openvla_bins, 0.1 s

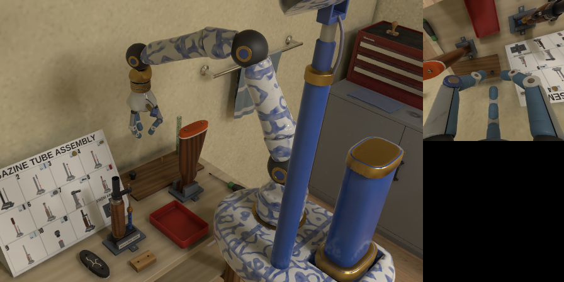R -213 -33 1463, -4 81 58, -100 -3 -3, 29, tips 0 -23 146, 19 11 146, -19 11 146. Base. Camera 1095, 7 -84 -54

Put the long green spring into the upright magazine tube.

133 121 145 127 137 135 53 128 128 128 128 128 128 128 128 128 128 128 128
